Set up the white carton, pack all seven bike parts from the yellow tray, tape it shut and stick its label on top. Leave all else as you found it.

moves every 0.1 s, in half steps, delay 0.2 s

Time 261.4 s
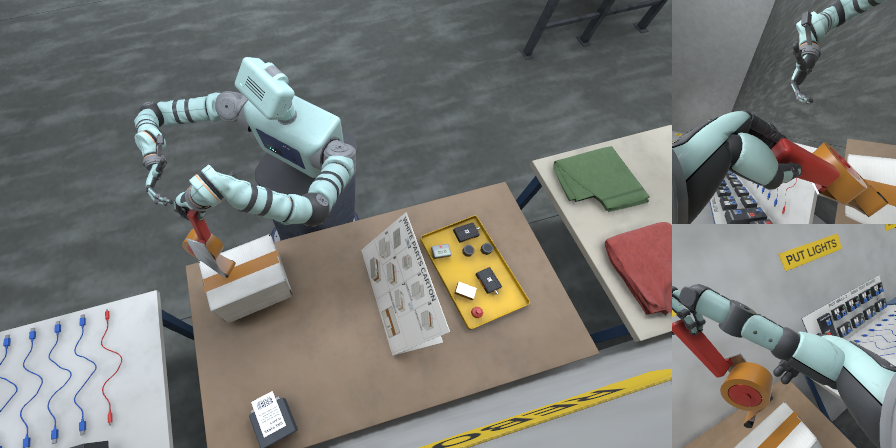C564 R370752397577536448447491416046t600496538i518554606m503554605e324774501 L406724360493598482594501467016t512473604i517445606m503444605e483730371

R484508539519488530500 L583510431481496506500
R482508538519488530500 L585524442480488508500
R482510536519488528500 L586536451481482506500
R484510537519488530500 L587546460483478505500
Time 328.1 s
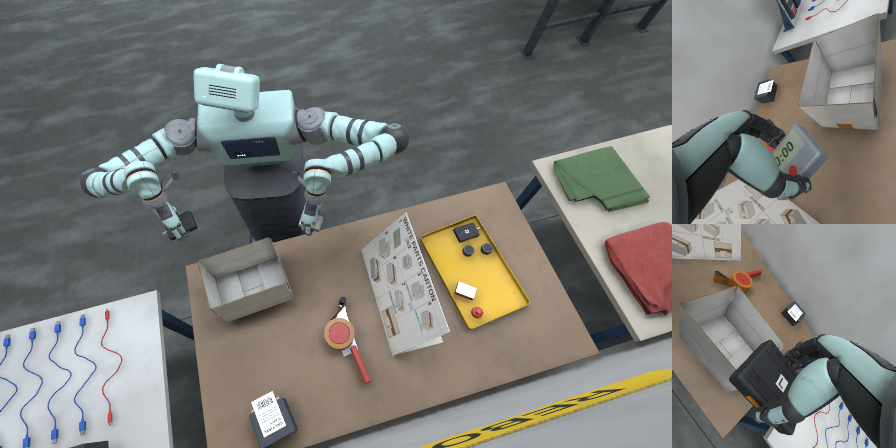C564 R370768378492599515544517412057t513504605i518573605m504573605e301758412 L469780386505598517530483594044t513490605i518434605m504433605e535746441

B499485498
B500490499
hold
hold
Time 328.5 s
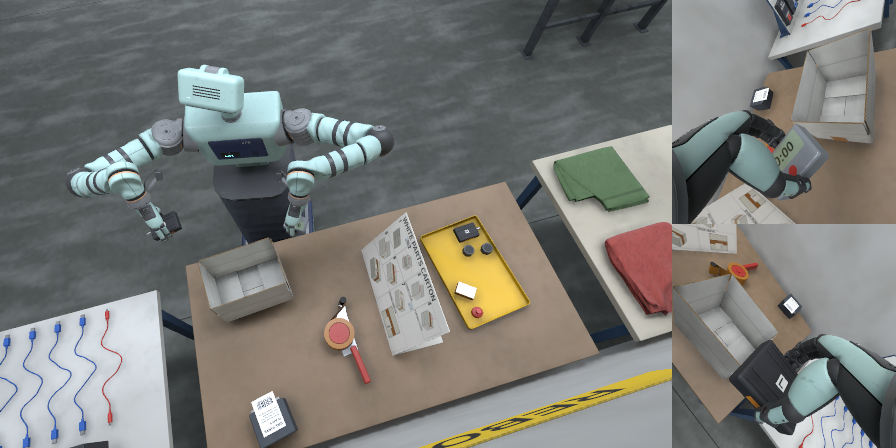C564 R360768378492598515543517411057t513504605i518573605m504573605e293758413 L460780385505598517531483594044t513490605i518434605m504433605e527746440

hold
hold
hold
hold
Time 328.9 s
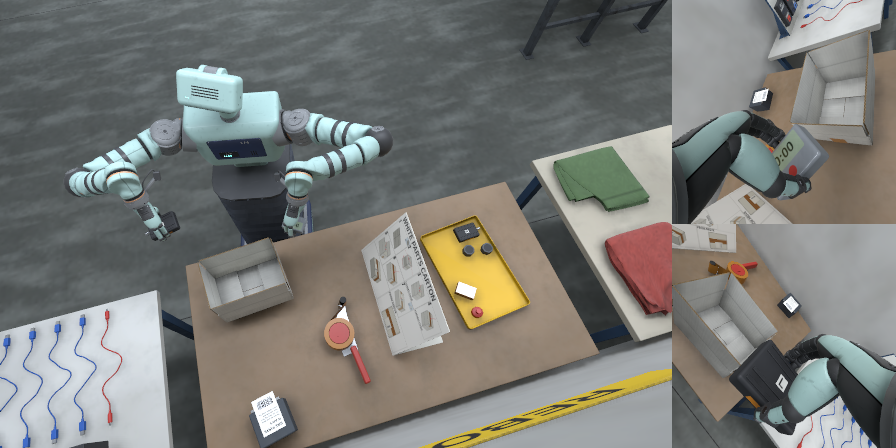C564 R361768378492598515543517411057t513504605i518573605m504573605e293758413 L460780385505598517531483594044t513490605i518434605m504433605e527746439

hold
hold
hold
hold
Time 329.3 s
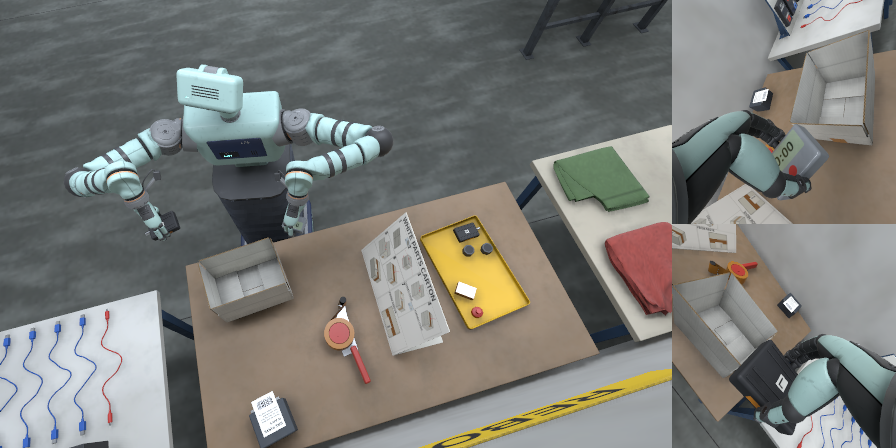C564 R360768378492598515543517411057t513504605i518573605m504573605e293758413 L460780385505598517531483594044t513490605i518434605m504433605e527746439

Re494482511
Re487460525 Le497500497
Re488448532
Rt501532494e490450533
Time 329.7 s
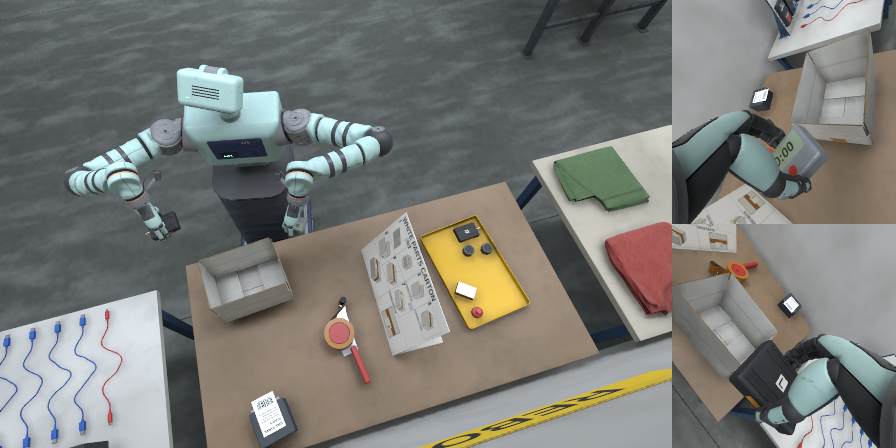C564 R361768378492598516543518411057t513504605i518573605m504573605e292753416 L460780385505598517531483594044t513490605i518434605m504433605e527746440

Re492450533
Re497452531
Re500456528
Re501460526
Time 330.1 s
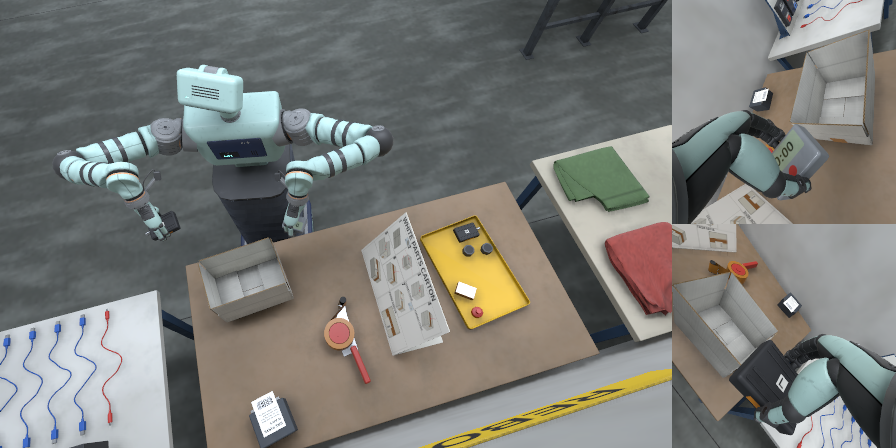C564 R361768378492598516543517411056t513504605i518573605m504573605e290742423 L460780385505598517531483594044t513490605i518434605m504433605e527745440

Re504462523
hold
Re502490505
hold
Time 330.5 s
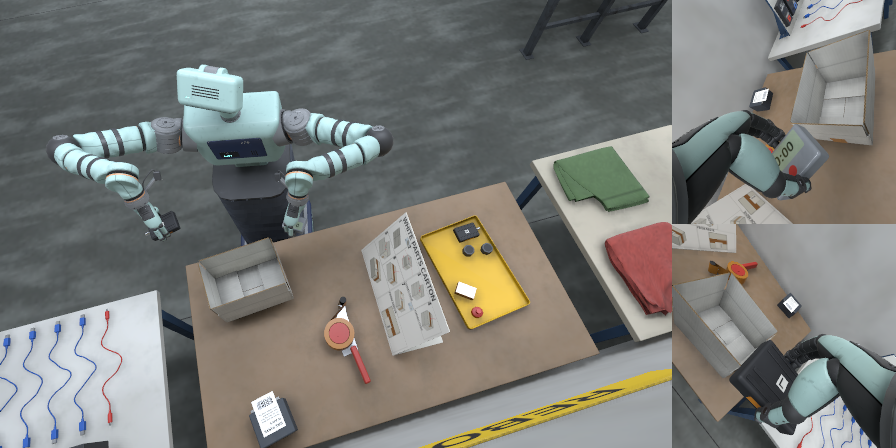C564 R361767378492599515543517411056t512504604i518573605m504573605e290735428 L460780385505598517531483594044t513490605i518434605m504433605e527745440

hold
L478508483501486496500
L458518463505472493500
L450524456505468493500
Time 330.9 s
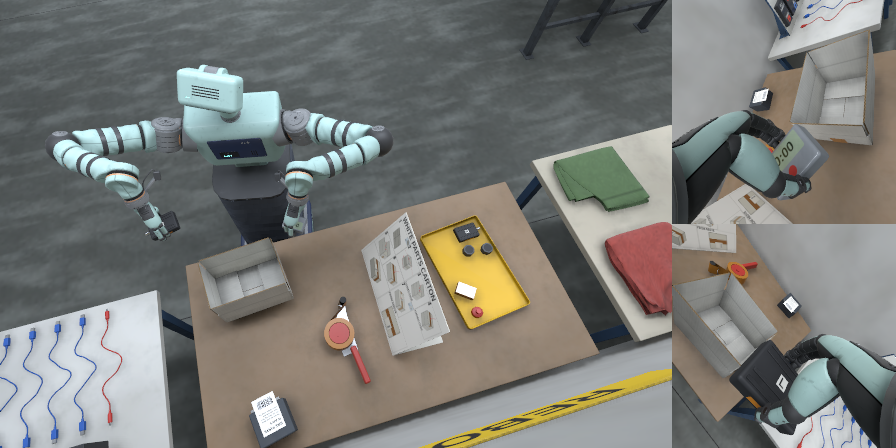C564 R361768378492598515543517411056t512504604i518573605m504573605e290734429 L460781385505598517529482594044t513490605i518434605m504433605e525745436

L448524455505468493500
L450522458505470493500
L451522460503470492500
L453522459503468492500
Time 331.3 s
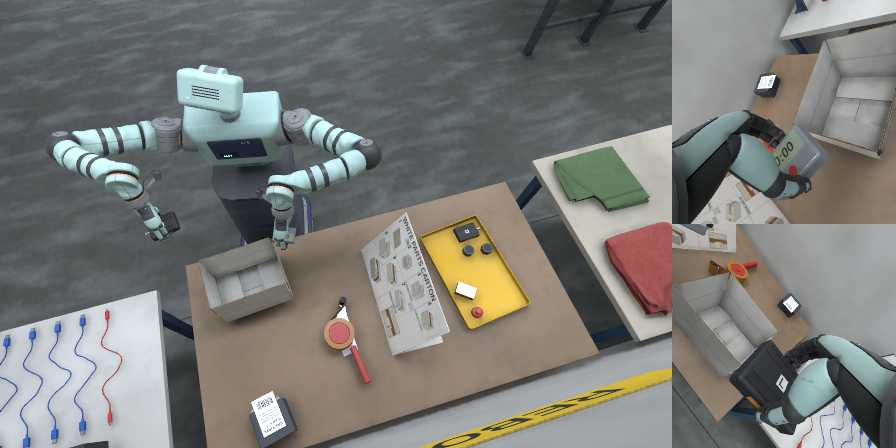C564 R360768378492598515543517411056t512504604i518573605m504573605e290734429 L449786374506597523505477597044t513490605i518434605m504433605e512743421

L453524459505468493500
L451526459505468493500
L455528460502470494500
L470548472501478496500
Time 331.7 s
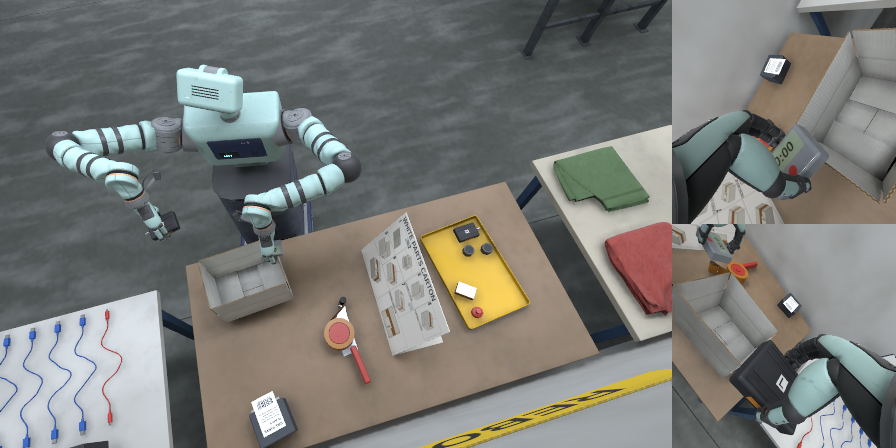C564 R360768378492598515543517411056t512504604i518573605m504573605e290734429 L438792365505596529481473594044t513490605i518434605m504433605e495742410

L483570487501488498500
L494586498498496499500
L502594501e502566484
L503596503
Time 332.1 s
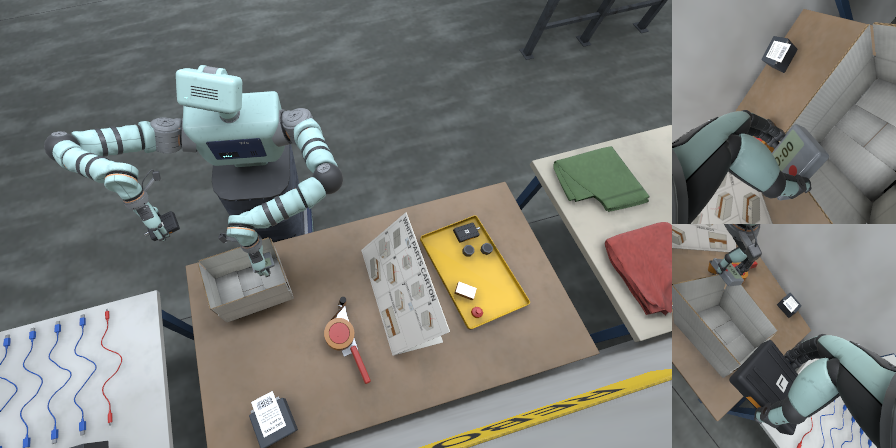C564 R360768378492598515543517411056t512504604i518573605m504573605e290734429 L432805359504595531467472590044t513490605i518434605m504433605e488749404

L503596503
L501594503
L499594504
L500594504
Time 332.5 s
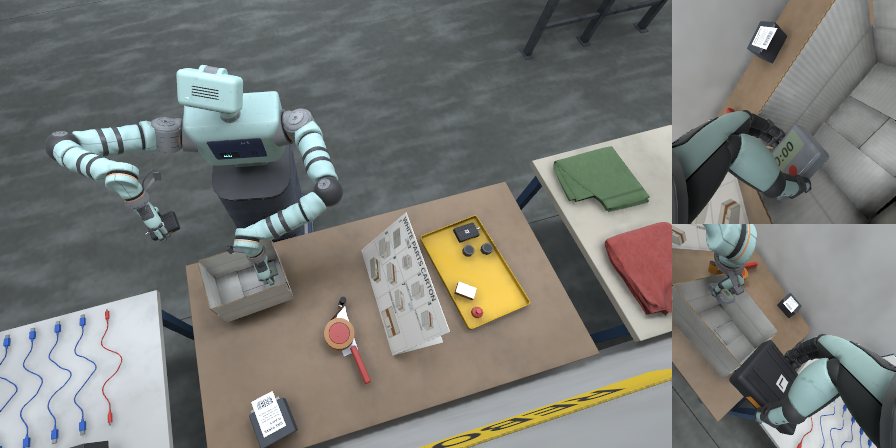C564 R360768378492598515543517411056t512504604i518573605m504573605e290734429 L432827359504595531467472590044t513490605i518434605m504433605e487763402

Rt503532495i499478498 L503592503
L503586503
L501576503
L502558501
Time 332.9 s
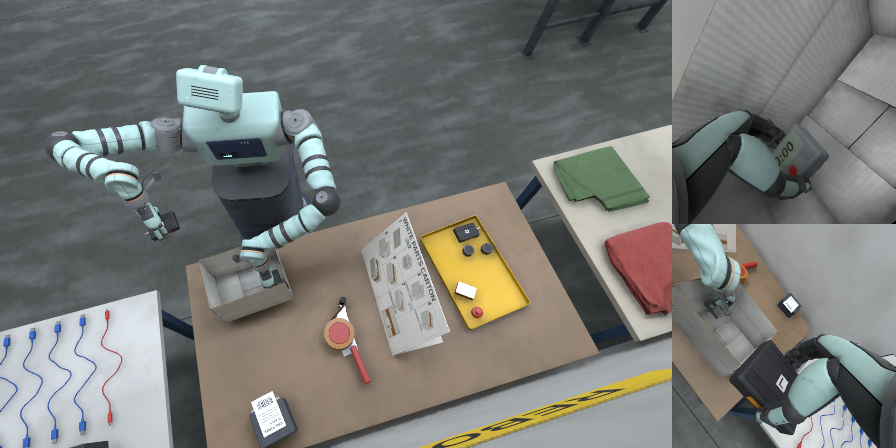C564 R360768378492598515543517411057t513504605i518573605m504573605e290734429 L432849359504595531467472590044t513490605i518434605m504433605e485777401

L501540503
L501518503
hold
hold
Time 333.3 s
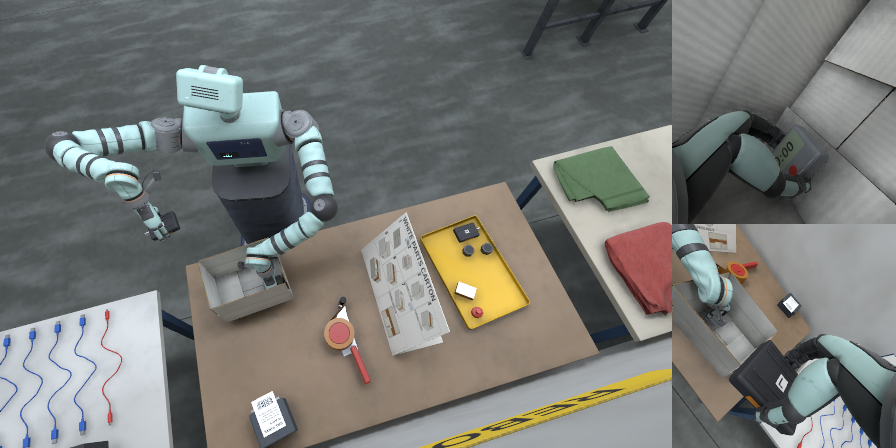C564 R360768378492598515543517411057t513504605i518573606m504573605e290734429 L432861359504595531467472590044t513490605i518434605m504433605e483783401

hold
hold
L502498501
L503498499
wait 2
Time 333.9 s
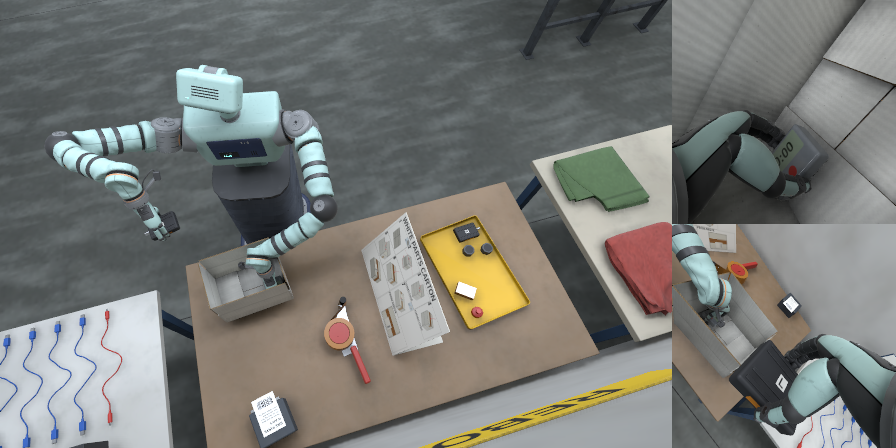C564 R360768378492598515543517411057t513504605i518573606m504573605e290734429 L432862359504595530467473590044t513490605i518434605m504434605e483784402

hold
Lt501483498i499511499m500506499
Lt501500500i500500501m500501500
Lt500501500i500499500m500499500
Lt500501500i500498500m500498500
Lt500501500i500497500m500497500
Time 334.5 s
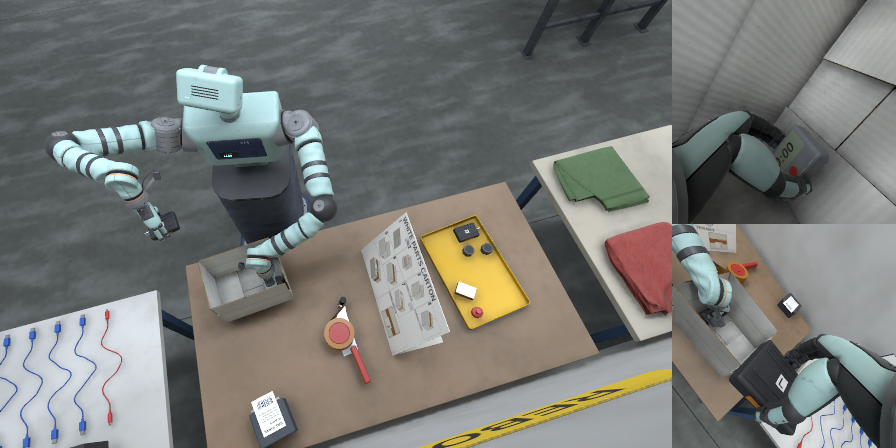C564 R360768378492598515543517411057t513504605i518573606m504573605e290734429 L432861359504595530467473590047t513493605i517433606m504433606e483784402

Lt500501500i500496500m500497500
Lt500505500i500491500m500494500
Lt499504500i500490500
Lt499502500i501490500m500497500
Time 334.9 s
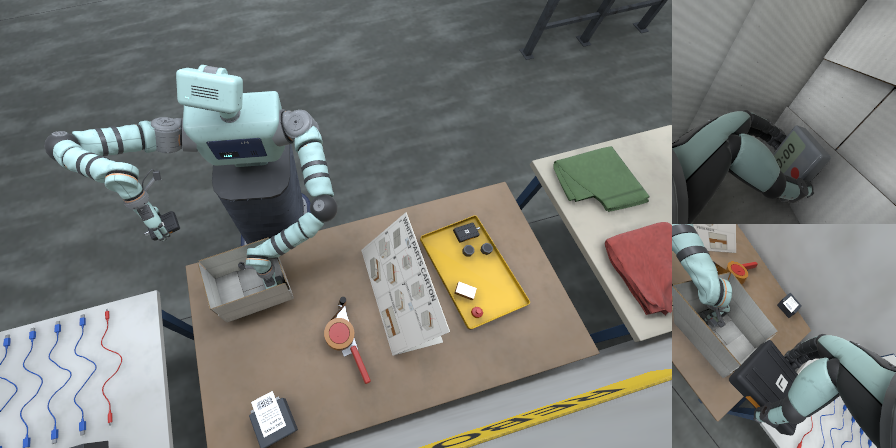C564 R360768378492598515543517411057t513504605i518573606m504573605e290734429 L432861359504595530467473590053t513496605i517431605m504429606e483784402

Lt500499500i501491499
Lt500498500i501491499
Rt501532495i499478497m501488497
L503494503
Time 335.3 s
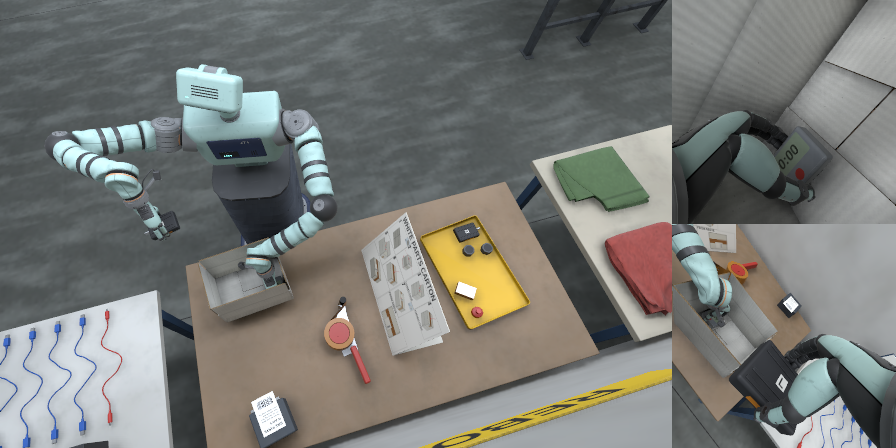C564 R360768378492599515543517411057t513504605i518573606m504573605e290734429 L432861359504595530467473590058t513497605i518426605m504426606e483783401

L503486503t500499500i501493499
L502474501i500499500
L501464503i500505501
L501448503i499506501
